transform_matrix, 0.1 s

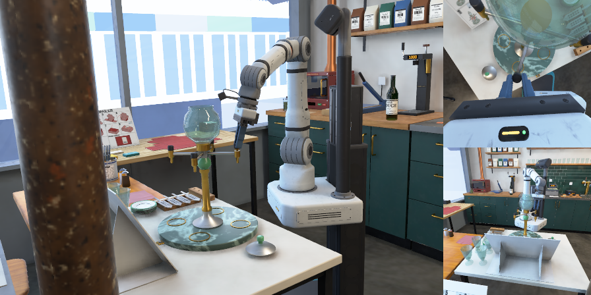R 335 276 305, 26 2 -96, 8 -100 0, 19. Base. Camera 496 1560 557, -8 -98 -20, -99 9 -5
matrix: 0.961 0.082 0.263 0.335 0.079 -0.997 0.021 0.276 0.263 0.001 -0.965 0.305; gripper: 0.019
base: 0.000 0.000 0.000

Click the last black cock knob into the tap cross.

matrix: 0.962 0.083 0.261 0.334 0.080 -0.997 0.021 0.276 0.262 0.001 -0.965 0.296; gripper: 0.000
